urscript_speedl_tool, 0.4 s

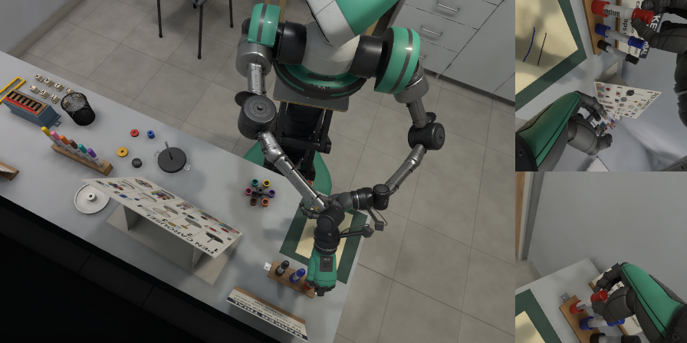R 241 927 119, -3 100 -8, -1 -8 -100, 12, tips 16 32 124, 25 59 125, 6 59 125, -10 42 57, -22 41 52. L 214 878 331, -91 -39 13, 41 -86 30, 32, tips 15 -23 124, 24 -71 125, 6 -70 125, -10 -41 66, -21 -39 59. Base. Camera 1072, 6 90 44, 100 -7 0

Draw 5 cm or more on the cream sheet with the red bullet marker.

speedl(in_tool([0.000, 0.000, 0.004, 0.00, 0.00, 0.00]), a=5) # right
rq_move(222) # right
set_thumb([0.000, -0.018, 0.003]) # right
set_index([0.003, 0.010, 0.002]) # right
set_middle([0.000, 0.011, 0.003]) # right
set_ring([0.000, 0.000, 0.000]) # right
set_little([0.000, 0.000, 0.000]) # right
speedl(in_tool([0.000, 0.000, 0.000, 0.00, 0.00, 0.00]), a=5) # left
rq_move(170) # left
set_thumb([0.000, 0.000, 0.000]) # left
set_index([0.000, 0.000, 0.000]) # left
set_middle([0.000, 0.000, 0.000]) # left
set_ring([0.000, 0.000, 0.000]) # left
set_little([0.000, 0.000, 0.000]) # left
set_base([0.000, 0.000, 0.000])
